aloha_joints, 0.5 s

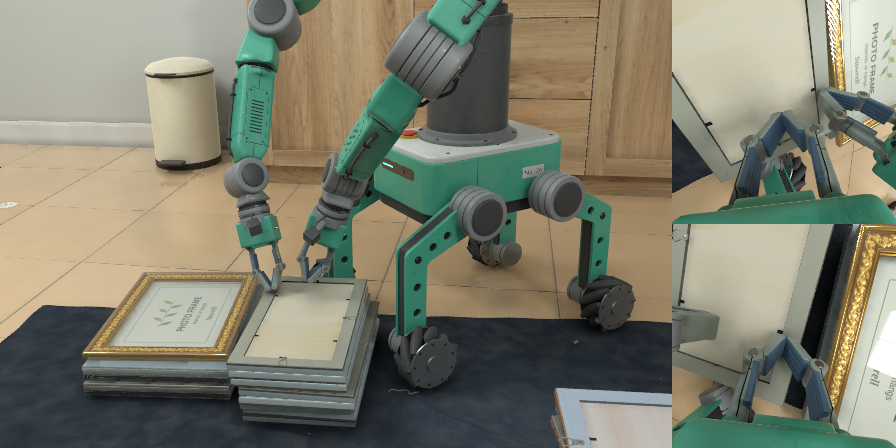R joints 50 2 45 39 -36 -20 -49, 412 -66 142, -3 42 -91, 82 -51 -26, 0. L joints 45 1 58 63 24 39 -14, 353 -18 168, 29 -21 -93, 76 -54 36, 0. Torso joints 24. Base. Camera 881 1209 774, -41 -84 -35, -90 44 -3
[0.787, 0.019, 1.008, 1.105, 0.419, 0.679, -0.244, 0.00, 0.872, 0.030, 0.781, 0.682, -0.621, -0.347, -0.857, 0.00, 0.024, 0.000, 0.000, 0.000]

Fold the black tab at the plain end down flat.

[0.714, -0.071, 1.027, 1.036, 0.389, 0.725, -0.233, 0.00, 0.848, 0.021, 0.796, 0.643, -0.620, -0.360, -0.879, 0.00, 0.024, 0.000, 0.000, 0.000]
